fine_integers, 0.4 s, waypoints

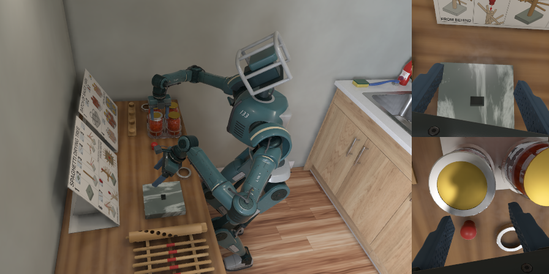R 465 -245 142, -1 -1 -100, -98 -17 1, 65. L 499 223 186, 55 -7 -83, -11 -99 1, 85. Base. Camera 535 1086 1082, -19 -76 -62, -98 16 10
46504,-24470,14237,23989,-20141,-26,6528,49899,22295,18610,29667,-1663,8935,8453,0,0,0

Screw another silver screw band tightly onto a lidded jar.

44506,-20671,11669,30171,-8469,-60,7427,49908,22315,18555,29668,-1660,8933,8453,-4,0,-1
